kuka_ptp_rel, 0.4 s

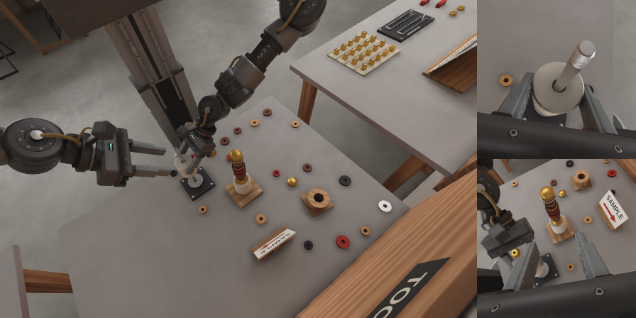R joints 85 53 -112 121 -25 -4 -108, 458 -153 348, 17 68 -71, 97 -25 0, 47. L joints 60 9 -119 93 -10 -17 -117, 359 -110 155, 0 -71 -71, -100 -1 1, 55. Torso joints 927. Base. Camera 788 -123 756, -48 22 -85, 57 81 -11

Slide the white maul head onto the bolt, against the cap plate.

L: PTP_REL {A1 -6.37, A2 -2.72, A3 -1.92, A4 -12.68, A5 4.20, A6 6.62, A7 -4.76}
L: GRIP(45.6)
